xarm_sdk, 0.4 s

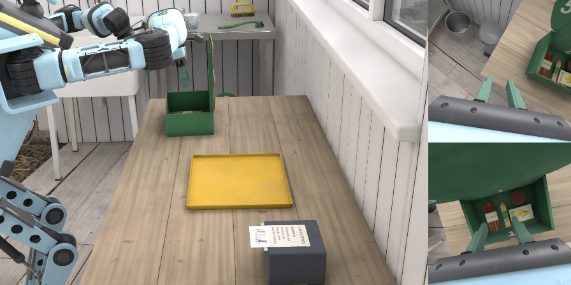R 594 -82 146, 19 -10 -98, -43 -90 0, 52. L 538 156 143, 45 -8 -89, -18 -98 -1, 30. Base. Camera -81 -1702 669, 40 83 -40, 90 -44 -3
right.set_servo_cartesian([594.2, -82.5, 145.9, 179.8, -12.5, -25.2])
right.set_gripper_position(405)
left.set_servo_cartesian([537.9, 155.7, 142.9, -179.6, -26.9, -10.7])
left.set_gripper_position(235)
base.move(0.0, 0.0, 0.0)

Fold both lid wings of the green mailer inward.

right.set_servo_cartesian([593.0, -83.5, 146.7, 179.9, -12.5, -25.2])
left.set_servo_cartesian([536.9, 154.9, 143.6, -179.5, -27.0, -10.7])
base.move(-25.3, 1.8, -10.5)
